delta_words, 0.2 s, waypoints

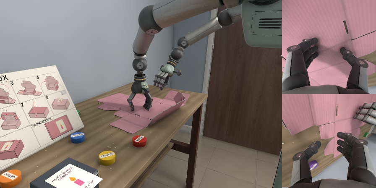R 128 340 1244, -44 83 -33, -46 -53 -71, 44, tips 0 -32 145, 23 30 146, 0 30 147, -23 30 147. L -1 402 1031, 1 100 1, -93 1 -37, 60, tips 0 40 145, 23 -38 147, 0 -38 147, -23 -38 147. Base. Camera 423, 0 30 95, 100 -2 0

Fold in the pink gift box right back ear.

R left 5 down 29 near 7 tipnear 1 tipleft 1 close 1t500500500i500500500m500500500r500500500 L right 2 down 19 near 2 tipaway 0 open 7t500502501i500495501m500495501r500500501 B500500500
